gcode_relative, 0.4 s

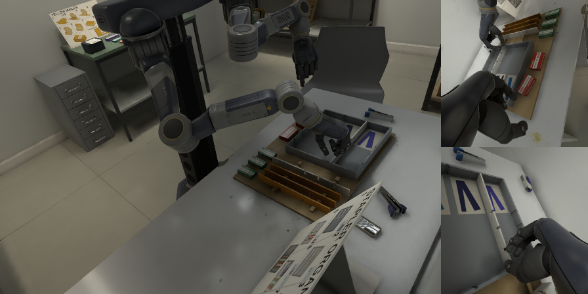R 601 -28 812, 4 0 -100, 73 68 3, 11, tips 15 34 124, 24 60 125, 6 60 125, -10 40 65, -21 40 59. L 359 201 881, 0 0 -100, -70 71 0, 24, tips 15 -20 124, 15 -75 126, 6 -43 75, -10 -40 66, -21 -39 60. Base. Camera 894 -675 1397, -61 50 -61, 72 68 -16

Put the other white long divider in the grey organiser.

T1 G91 G1 X-5.7 Y-57.7 Z-1.9 A-0.7 B1.5 C29.4 S10.9
T1 M100 (little) -0.1 -1.2 0.6
T2 G91 G1 X0.0 Y0.0 Z0.0 A0.0 B0.0 C0.0 S23.7
